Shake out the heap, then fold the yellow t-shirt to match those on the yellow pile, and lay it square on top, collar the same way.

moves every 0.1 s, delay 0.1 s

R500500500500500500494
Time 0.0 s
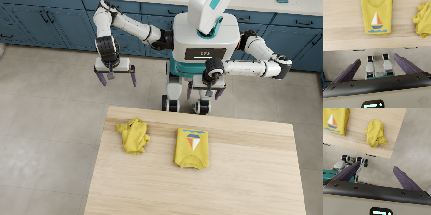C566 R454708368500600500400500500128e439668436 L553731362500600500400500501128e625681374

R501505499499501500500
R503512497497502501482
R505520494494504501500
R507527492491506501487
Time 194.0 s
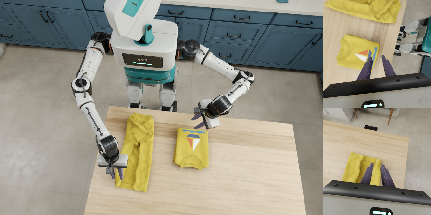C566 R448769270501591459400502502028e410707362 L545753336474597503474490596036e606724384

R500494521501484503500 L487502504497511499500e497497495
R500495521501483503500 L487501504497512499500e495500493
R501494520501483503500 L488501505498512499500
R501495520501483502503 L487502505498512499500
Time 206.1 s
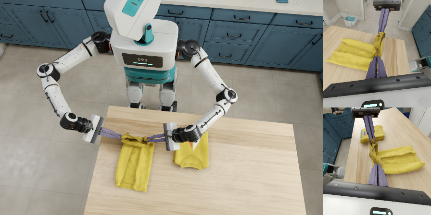C566 R449759318574566491465527410003e360718389 L486759314425566506484473595004e585734364

R497500480510512497500 L498500480510488501500
R497501479510512497500 L498500480511488501500
R497501480510512497500 L498500480511488500500
R498500483508510498500 L498500483508490500500
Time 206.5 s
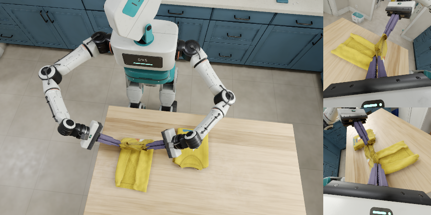C566 R448759309575565488452542423003e364717385 L485759306424564504468458585004e582733361

R498500488505507499500 L499500488505493500500
R499500494503504499500 L500500494503496500500
L500500498
hold
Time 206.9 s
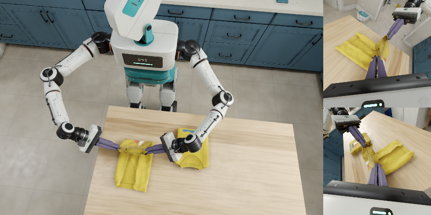C566 R448759304576564486446549432003e366717383 L484759301423564501461452578004e579732360

hold
hold
L500500500
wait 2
R499500495502503500500 L500500495502497500500
R498501489504506499500 L500501489505494500500
R498502483506509499500 L499503483507491500500
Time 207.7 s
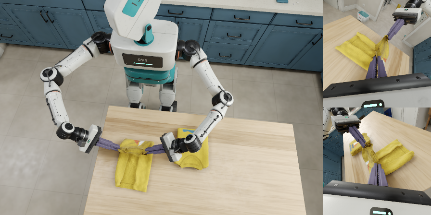C566 R448759304575564485445549433003e366717382 L484759300423564501460451577004e579732359

R497503478508511498500 L498504479509489500500
R497504477509512498500 L499505477509488500500
R497505478509513498500 L499505477509487500500
R497505479509513498500 L499506479509487500500
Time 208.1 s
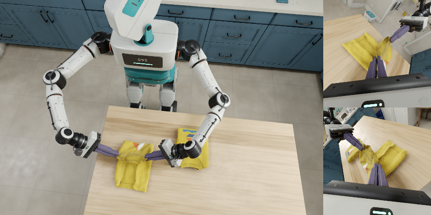C566 R447761295575564482437558448003e371718378 L483761292423564497449442563004e574732357

R497506479509512498500e513496489 L498507480510487500500
R497508478508512498500 L499508478509487499500
R497508478507513499500 L499509477507488499500
R496511479507513499500 L499511478507488500500
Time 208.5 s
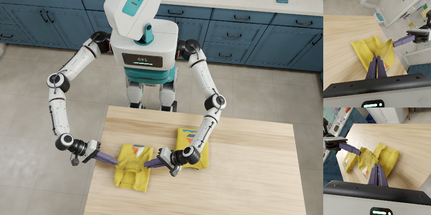C566 R446763287573564478432565466003e377717374 L483763284424564493440434546004e568731354

R496512479506512499500 L499512478506488500500
R497514480506512499500 L499514479506488499500
R497514481506511499500 L499515480506489499500
R497512485504509499500 L499513484505491500500
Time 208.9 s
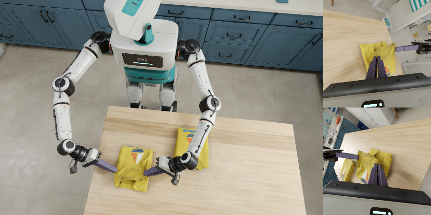C566 R445769277569566470429569489003e383719370 L482769273426566485433430525004e561731352

R498508490503507500500 L499509489503493500500
R499504495 L500504494
R499501498 L501501498
R499500500500501500500 L501500500500499500500
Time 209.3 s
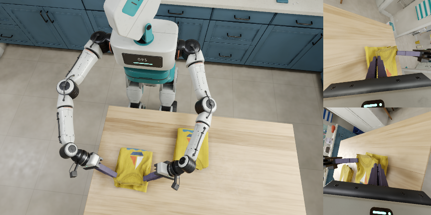C566 R444772272567567467429570499003e388721368 L482773268428567481431429515004e556731351

R499500500
hold
hold
hold
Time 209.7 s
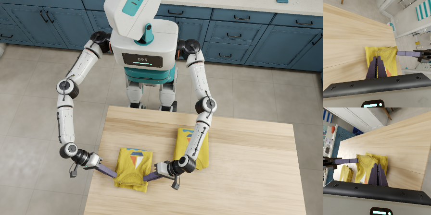C566 R444773272566567467429570500003e387721368 L482773268428567481431429514004e557731351

R499501498 L501501498501499499500
R499503496501501501500 L501503496
R498506493502503501500 L501506493501498498500
R498508492503504502500 L501508492502496498500
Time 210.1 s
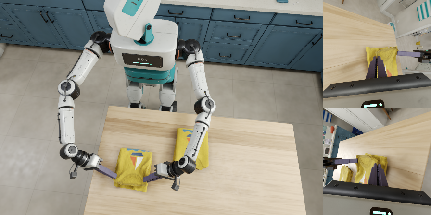C566 R444773270566568467429570501003e389721367 L482774267429567481430430513004e556731350

R497509493502504502500 L501509493501496497500
R497508494501503503500 L502510494500497497500
R498507496500502503500 L502509496500498497500
R498505497500502502500 L501508497500498498500
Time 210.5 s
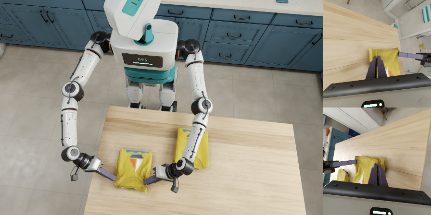C566 R443777268563570466427568506003e394722365 L482777264432570479427432509004e552731350

R498503499
hold
hold
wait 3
R497497499500501501513 L503498500500499499512
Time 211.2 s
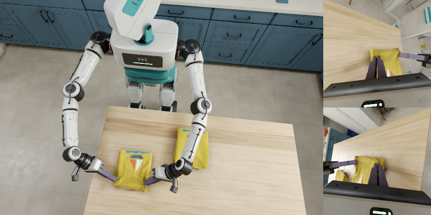C566 R443778267561571465426567507003e394722365 L482779263433571478426433508004e551731350

R496495499500501502531 L503496501500499498530
R495494499500501504500 L505495500500500495500
R493495500501501508540 L507496499500500492540
R496497501501500510523 L504497500499500490528
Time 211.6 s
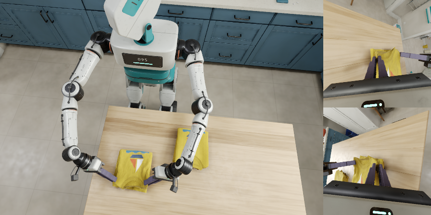C566 R442777267559573464424565508023e394721365 L484778263436573477424436507018e552730349

R497499501501500511507e508484497 L504500500498500489510e497486497
R498502501502500512500 L502503501498500488500
R501503501502500513500 L500504501499500487500
R503505501501500513500 L498504501499500487500
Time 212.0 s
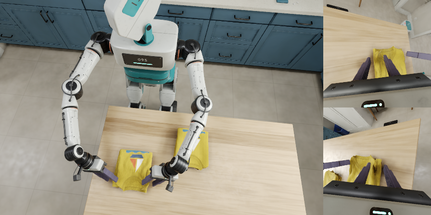C566 R440776267546582466415551509050e397714364 L485778263449582476414449508050e550724348

R503505501501500511500 L498504501499500489500
R502503500501500507500 L498503501499500494500
hold
hold
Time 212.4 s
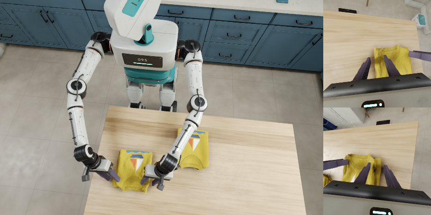C566 R441778268532589467408537510050e403712363 L484780264462589475408463509050e544721348

hold
hold
hold
R503506500499500503500 L497505500499500495496
R505511499499500507500 L494508499497500491500
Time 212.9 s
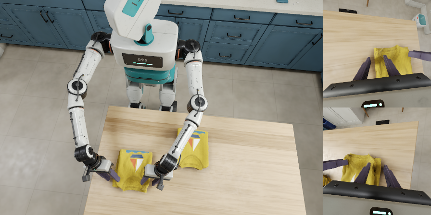C566 R441778268531589467407536510050e403712363 L485780264463589474407464509050e544721348

R506511498499500508500 L492508499496500490500
R504509498499501508500 L495508498497499492500
R502506498499501506500 L497505498498499495500
R501504499499500502487 L499503499499500498488
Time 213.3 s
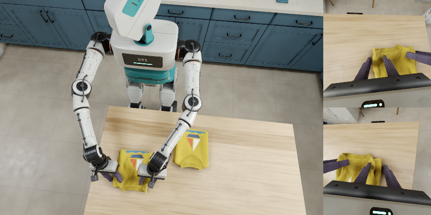C566 R444783267520592466404525510050e408712362 L482784263475592470403477510046e538721348

hold
R501502500500500500474 L499501501500500500490
R502502500 L499501501500500500490
R502502500500500500462 L499502500500500500490
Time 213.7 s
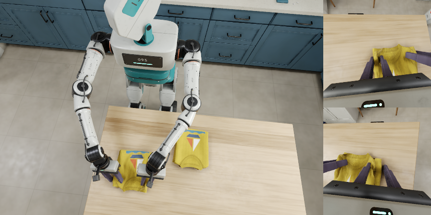C566 R444784267520592465404524510040e408712362 L481784263476592470403478510024e537721348

R501502500 L499502500500500500490
R501502500500500500494 L498501500500500500490
R501502500501500500494 L499501500
R501503500 L499502500
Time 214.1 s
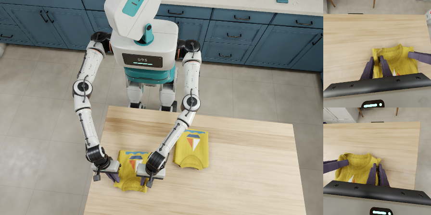C566 R444784267520591464404525510008e409712362 L481785263476592469403478510024e536721348

L500502500501500500493
L500501500501500500493
L500501500500500500493
hold
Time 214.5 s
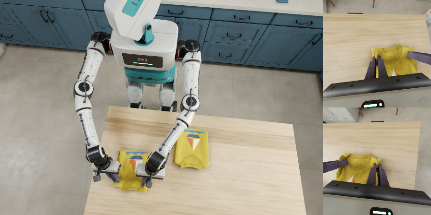C566 R445784267520592465404525510008e410713361 L480784263475592470403477510007e536721348

hold
hold
L501501499500500499507
L502499499501500499521
L502496499501500499500
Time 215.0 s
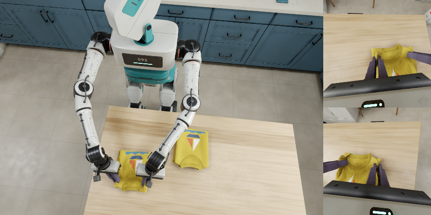C566 R445784267520592465404525510008e410713361 L480784263476592470403478510007e536721348

L502493499500500498537
L501492499500500497500
L501492500501500497512
L501496501501500498500
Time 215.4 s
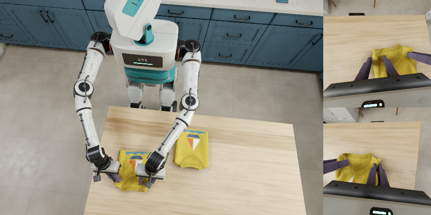C566 R445784267520592465404525510007e410713361 L481782263478593470402480510044e534719348

L501501501500500498500
L500506500500501498500
L499509500500501498500
L499510500500500498500
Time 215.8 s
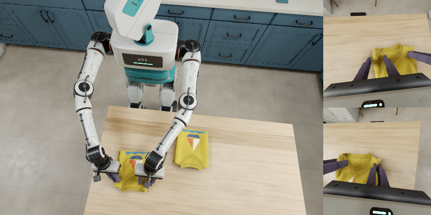C566 R445784267520592465404525510007e410713361 L482781263481594471402483510048e532719348

L500510500
L500507499
L500504499
hold
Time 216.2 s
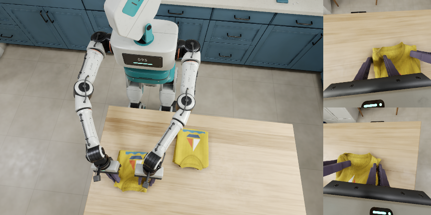C566 R445784267520592465404525510007e410713361 L481785264483594471402485510048e530720348

hold
hold
L500503499500500501492
L499503499499500501484
L498504499
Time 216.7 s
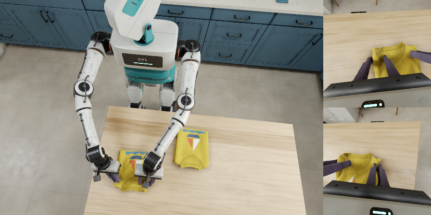C566 R445784267520592465404525510008e410713361 L481785264483594471402485510048e530720348

L497504500500500501478
L497503500
L499503500500500501490
L498503500500500502490
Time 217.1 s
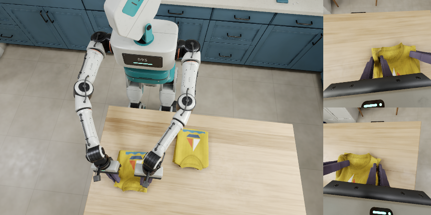C566 R445784267520592465404525510008e410713361 L481785264482594470402484510024e531721348

L500504499501500501492
L499504500501500501500
L500504500501500502495
L501504500501500502495
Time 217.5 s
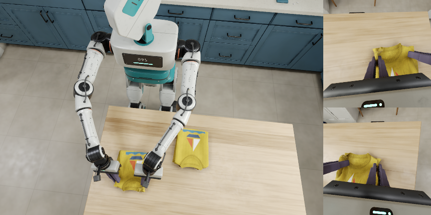C566 R445784267520592465404525510008e410713361 L480785264480593471402482510010e531721348

L501504500501500502500
hold
hold
hold
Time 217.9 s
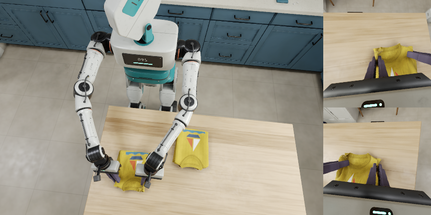C566 R445784267520592465404525510008e410713361 L479785264476593471403478510009e533721348

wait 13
R500500500500498498500 L501501500500501502500
R500495500499496495500 L501496500500503504500
R500487502499495492500 L501487501500505507500
R500479503498493491500 L502478502500506509500
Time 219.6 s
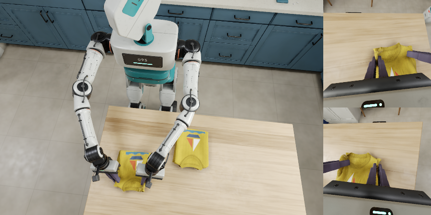C566 R445783267524591465404528507007e407713362 L479785264473592471404475512009e536722348

R500475504497491492500 L502474504499508509500e526494501
R500476505497490494500 L502475506498510508500e523495500
R500476508497489494500 L502476508498511507500e521496501
R500475510497489495500 L502475510499511507500e519495502
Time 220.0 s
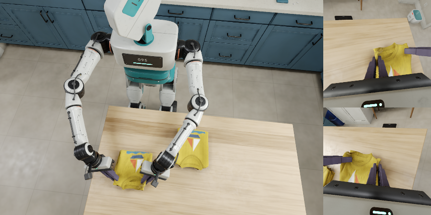C566 R445775268537586466408538496007e399711364 L480776265460588473409465522008e546720348

R500475511496490495500e482491507 L502475511498511506500
R501475512496490496500 L502475512498511505500
R500477514497490497500 L503476514498510504500
R501478516497490498500 L503478515497510503500
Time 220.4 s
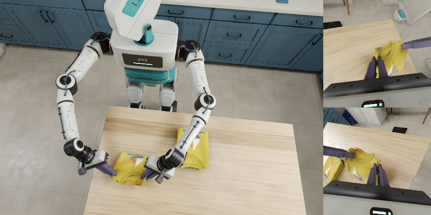C566 R445762273550580468414545477007e391707367 L481763270446582479419457539008e554718349

R501478517496490499500 L503479516497510502500
R501479519496490500500 L503479518497510501500
R501480519497490500500 L503479518497510501500
R501481519497490500500 L504480518497510501500
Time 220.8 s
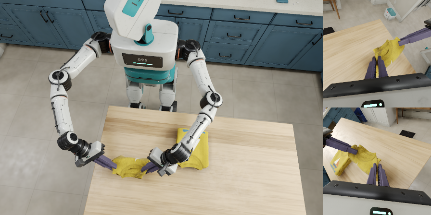C566 R446753281557577472419545462007e384704371 L481754277441579483427456553008e561717350

R501481519497491500500 L503481519497509501500
R501481519497492500500e488490511 L503481519497508500500
R501481520497493500500 L504481519497508500500
R501482520497493501500 L504481520497508500500
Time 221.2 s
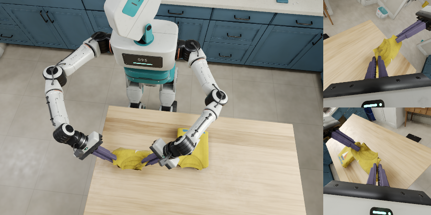C566 R447745288560576475425543450007e379701375 L482746285438577487435458563008e567715352

R501483521498493501500 L504482520498507500500
R502483520498493501500 L504483519498506500500
R501487516498495501500 L504487516498505499500
R500491512499496501500 L503491511499504499500
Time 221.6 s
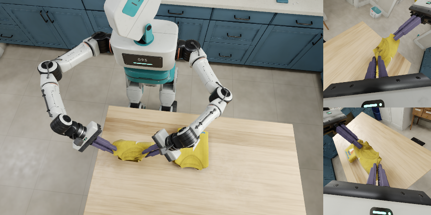C566 R448736298563575479432540439007e374698379 L483737294436576491444461573008e571713354

R499496506 L502495505
R499499501500500500500 L502499501500501500500
R499501500
L501501500
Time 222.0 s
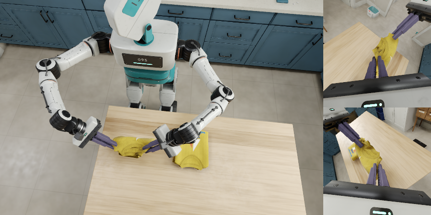C566 R449733301563575480434539436007e372697380 L484734297435576492446462575008e573713355

hold
hold
hold
hold
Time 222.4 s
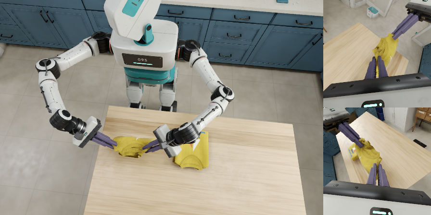C566 R449733301564574480434539436007e372698381 L484734298435576492447462576008e573713355

hold
hold
hold
R503500501 L507500501
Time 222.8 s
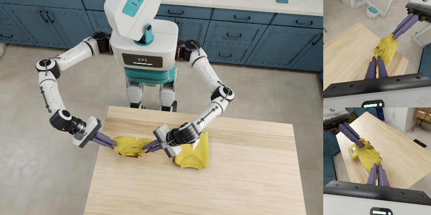C566 R449733301564574480434539436007e372698381 L484734298435576492447462576008e573713355

R510500504 L513499504
R517498506e504493499 L520498506500500499500e515496508
R522498508e506492498 L525497508500500498500
R524498509e506493498 L527496509
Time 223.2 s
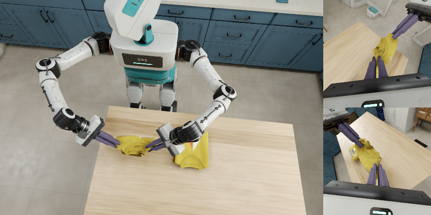C566 R453733303564574480434539436007e373696380 L488733299435576492447462576008e577712357

R524498509e507493497 L528496509
R524499509501500500500e507494497 L528497509
R524499509e508495496 L528497508
R524499508500500500500e509493496 L528498508501500498500
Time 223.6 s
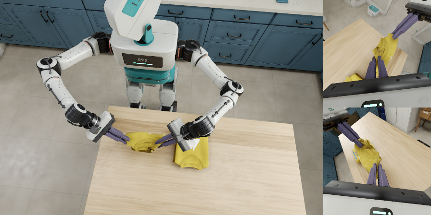C566 R465731307564574480434539436007e376693379 L500732304436576492446463576008e585712362

R525499508 L528498508
R524500508 L529498508500500498500
R525500508 L529499508
R525500507 L529499507
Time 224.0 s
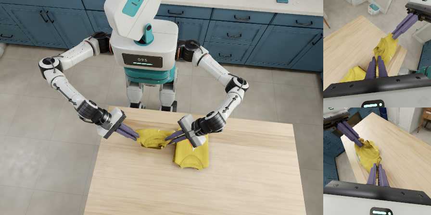C566 R474731311564574480434540436007e380691377 L510731307437577492446463576008e592713368

R526500507 L529499507
R526500506501501500500 L529500506500500498500
R526501505e515493495 L529501505
R525502505e516493495 L529501505501500498500
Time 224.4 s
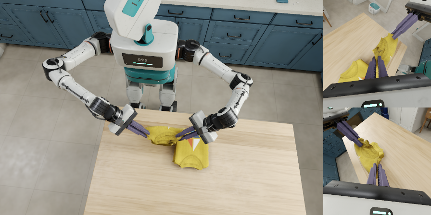C566 R487730315564574480434540436007e386689375 L523730311438578492446464576008e598713374

R526502505e517494495 L530501505501499498500
R526503504500501500500e517495495 L530502504
R526503504e518495495 L530502504
R526503504501501500500e519495495 L529503504501499499500
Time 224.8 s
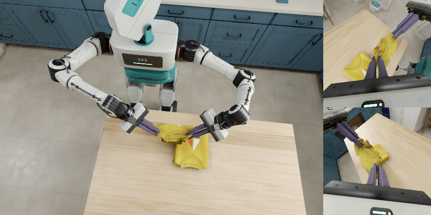C566 R499731317565573480434541437007e393686372 L535730314439579492445465575008e603714379

R525504504e520496495 L529503504501499498500
R526505505e520498495 L530503504
R526505504501501500500e521497496 L530504504
R526505504 L530505504501499498500
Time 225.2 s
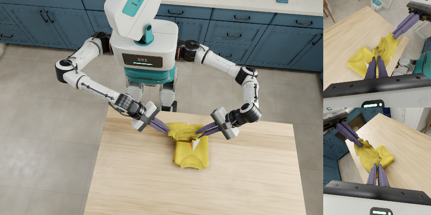C566 R511732319565573480434541437007e402685370 L547731316439579492444465575008e606714384

R525507503501501500500 L529506503
R523512502501502499500 L526511501502498498500
R519516501502503499500 L523516500503497499500
R512517500503503500500 L516517500503496499500
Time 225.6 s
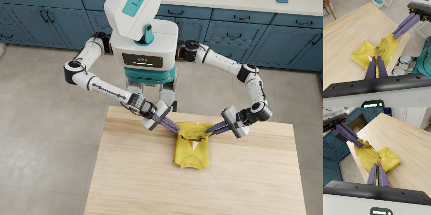C566 R523735321566573480434543439007e411685368 L558734317440580492442464574008e609715389

R505515499502503500500 L509514499502497499500
R500509499501502500500 L504508499
R498504499 L502503499501499499500
hold
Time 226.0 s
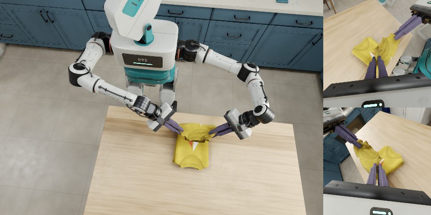C566 R526740321566572480432546443007e414686367 L562739317441580492440462571008e610716391

hold
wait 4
R498504499501501500500 L502504499501499499500
R498507499502502500500 L502508499501498499500
R498510497503503500500e502500500 L502513498502496500500
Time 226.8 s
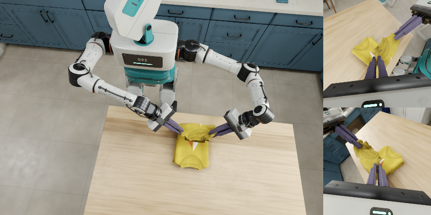C566 R526741321566572480432546443007e414687367 L562740317441580492439462570008e610716391

R499513496503503500500 L502515497503496500500
R498514494503504500500 L502516495504495500500
R498514493504505500500 L501515492504494500500
R498513490505505499500 L501513489504495500500
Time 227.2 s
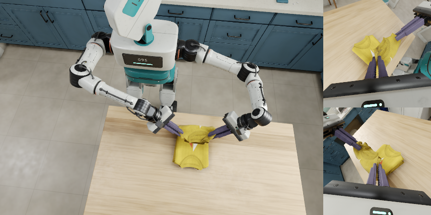C566 R526745320566572480430549448007e415688367 L562746316441580492436459565008e610718392

R497512487505505499500 L501511487504495501500
R496511486504505500500 L500511486504494501500
R497510486504505500500 L500510486504494500500e495499490
R497511486504505499500 L500510487504495500500e494499489
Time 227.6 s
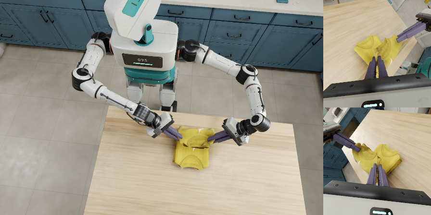C566 R526750315566573480428553456007e416692365 L562750311440579492432454558008e609719389

R497512486504505499500 L500510486504495501500e494501491
R497512487504505499500 L500512486503494501500
R498512488503505499500 L500512487503494500500
R497513488503506500500 L500512488504494500500
